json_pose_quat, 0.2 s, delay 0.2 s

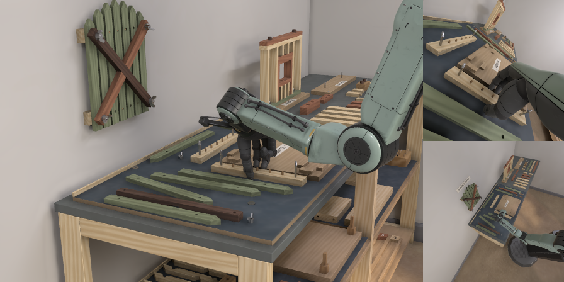R 373 -457 41, -8 -12 -99, -50 -85 14, 42, tips 20 26 149, 31 87 150, 8 87 150, -13 48 80. Base. Camera 519 1037 580, -2 -96 -29, -100 3 -2
{"arm": {"position": [0.373, -0.457, 0.041], "rotation": [0.070, 0.962, -0.264, -0.020], "gripper": 0.042, "thumb": [0.020, 0.026, 0.149], "index": [0.031, 0.087, 0.150], "middle": [0.008, 0.087, 0.150], "ring": [-0.013, 0.048, 0.080]}, "base": [0.000, 0.000, 0.000]}

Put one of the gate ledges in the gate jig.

{"arm": {"position": [0.375, -0.453, 0.035], "rotation": [0.051, 0.963, -0.264, -0.015]}, "base": [0.000, 0.000, 0.001]}
